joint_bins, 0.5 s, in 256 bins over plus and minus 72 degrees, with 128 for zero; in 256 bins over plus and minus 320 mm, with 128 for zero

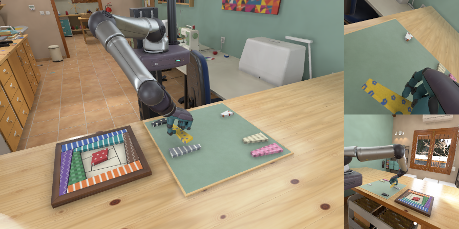R joints 52 79 56 75 -27 65 -105, 538 -87 60, 0 0 -100, -17 98 0, 16, tips 17 25 107, 17 67 108, 6 45 63, -10 42 56, -22 42 51. Torso joints 872. Base. Camera 1135 -361 536, -79 33 -51, 40 92 -3

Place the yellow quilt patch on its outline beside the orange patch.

149 123 120 128 142 98 158 1 128 128 128 128 128 128 128 128 128 128 128 128 128 128 128 128 128 128 128
